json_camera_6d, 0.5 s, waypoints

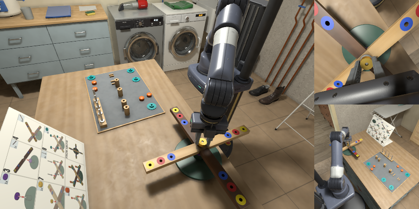R 165 133 636, -1 74 68, 100 6 -4, 29. Base. Camera 636, 2 -74 -67
{"arm": {"position": [0.165, 0.133, 0.636], "rotation": [0.072, -0.673, 0.736, 0.997, 0.059, -0.043], "gripper": 0.029}, "base": [0.000, 0.000, 0.000]}

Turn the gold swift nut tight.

{"arm": {"position": [0.165, 0.132, 0.635], "rotation": [-0.041, -0.672, 0.739, 0.999, -0.016, 0.041], "gripper": 0.044}, "base": [0.000, 0.000, 0.000]}
